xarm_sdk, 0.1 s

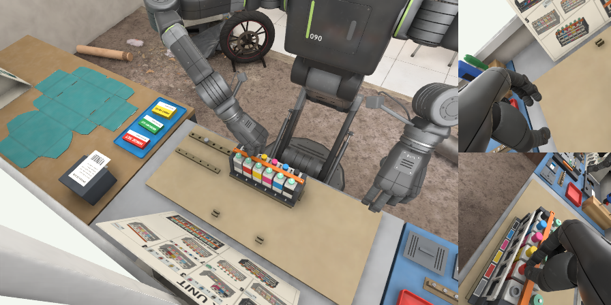R 405 -58 133, 1 1 -100, 0 100 1, 0, tips 15 40 124, 17 52 126, 6 43 68, -10 41 60, -21 40 54. L 419 257 204, 0 0 -100, -100 1 0, 40, tips 15 -19 124, 24 -74 125, 6 -74 125, -10 -41 66, -22 -39 59. Base. Camera 787 156 772, -44 -35 -83, -53 84 -8
right.set_servo_cartesian([405.5, -57.8, 133.0, 179.5, 0.8, 179.9])
right.set_gripper_position(0)
right.move_thumb(14.9, 40.1, 124.2)
right.move_index(16.7, 51.8, 125.7)
right.move_middle(6.2, 43.4, 67.5)
right.move_ring(-9.6, 40.7, 60.2)
right.move_little(-21.4, 40.4, 54.1)
left.set_servo_cartesian([419.1, 257.3, 203.8, 179.9, 0.0, -90.5])
left.set_gripper_position(356)
left.move_thumb(14.8, -19.0, 124.4)
left.move_index(23.7, -73.9, 125.4)
left.move_middle(6.2, -74.4, 125.1)
left.move_ring(-9.6, -40.5, 66.1)
left.move_little(-21.5, -39.2, 59.3)
base.move(0.0, 0.0, 0.0)

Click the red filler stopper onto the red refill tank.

right.set_servo_cartesian([404.4, -61.6, 136.9, 180.0, 0.2, 179.4])
right.move_thumb(15.4, 40.6, 123.2)
right.move_index(16.7, 51.3, 124.6)
right.move_middle(6.2, 43.4, 70.1)
right.move_ring(-9.6, 40.1, 61.2)
right.move_little(-20.9, 39.8, 55.2)
left.set_servo_cartesian([420.5, 257.2, 203.6, 179.8, 0.0, -90.5])
left.set_gripper_position(355)
left.move_thumb(14.9, -19.1, 124.0)
left.move_index(23.6, -74.0, 125.4)
left.move_middle(6.2, -74.5, 125.1)
left.move_ring(-9.6, -40.6, 65.4)
left.move_little(-21.3, -39.5, 59.5)
base.move(0.1, -0.1, 0.0)
